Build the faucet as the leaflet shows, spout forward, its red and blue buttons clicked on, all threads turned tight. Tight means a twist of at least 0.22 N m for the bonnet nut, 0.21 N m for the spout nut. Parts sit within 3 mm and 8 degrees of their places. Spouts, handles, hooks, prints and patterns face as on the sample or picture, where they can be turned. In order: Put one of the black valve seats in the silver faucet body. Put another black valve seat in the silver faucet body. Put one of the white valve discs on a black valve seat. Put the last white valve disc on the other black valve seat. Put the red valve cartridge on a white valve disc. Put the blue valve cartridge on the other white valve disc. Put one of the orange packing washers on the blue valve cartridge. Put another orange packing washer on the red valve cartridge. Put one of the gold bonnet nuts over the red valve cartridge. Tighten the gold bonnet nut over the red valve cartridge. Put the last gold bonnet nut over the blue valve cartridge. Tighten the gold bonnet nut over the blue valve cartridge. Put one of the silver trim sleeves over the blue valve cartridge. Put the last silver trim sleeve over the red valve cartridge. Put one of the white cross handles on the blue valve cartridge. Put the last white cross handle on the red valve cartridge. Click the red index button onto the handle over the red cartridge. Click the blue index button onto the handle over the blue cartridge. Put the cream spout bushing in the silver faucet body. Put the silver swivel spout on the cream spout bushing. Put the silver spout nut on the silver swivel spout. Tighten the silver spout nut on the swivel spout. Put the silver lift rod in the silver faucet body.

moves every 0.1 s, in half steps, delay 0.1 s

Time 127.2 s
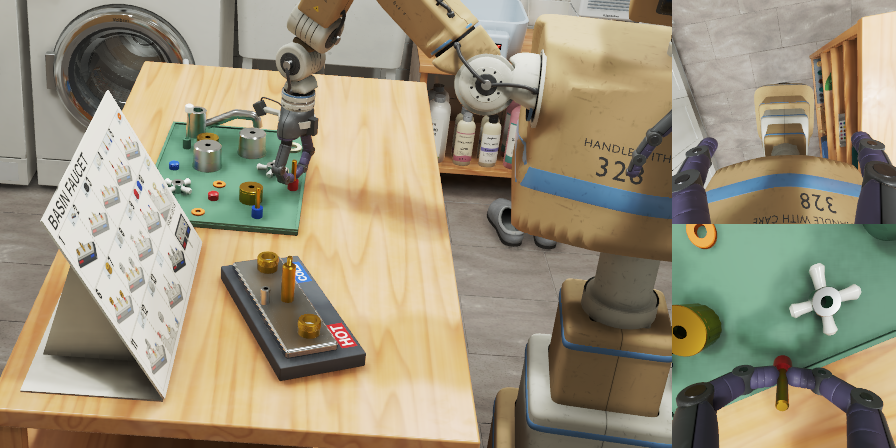C529 R499730703500600500548500587004t500488629i500509630e521612679 L633656581500600500401500511126t500575646i500426647e688591616

R498480494t500504498
R488464481
R473456461
R457454443
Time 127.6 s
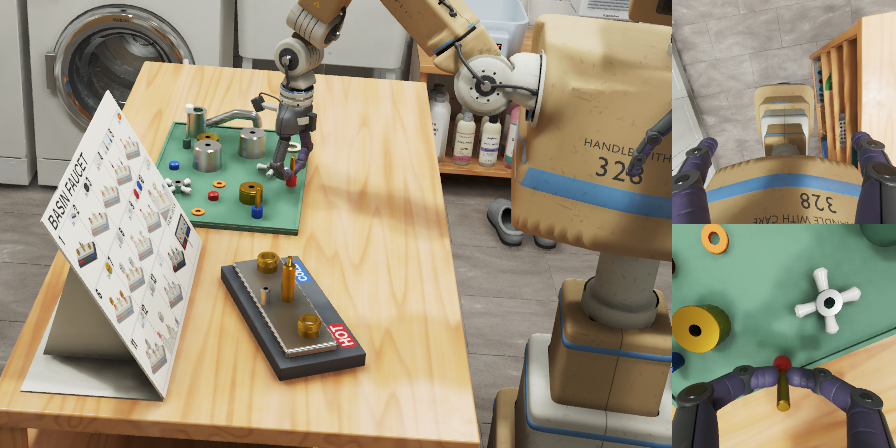C529 R497726700500600500548500587004t500488629i500509630e523608675 L633656581500600500401500511126t500575646i500426647e688591616

R450452430
R449454423
R450456420
R453460418
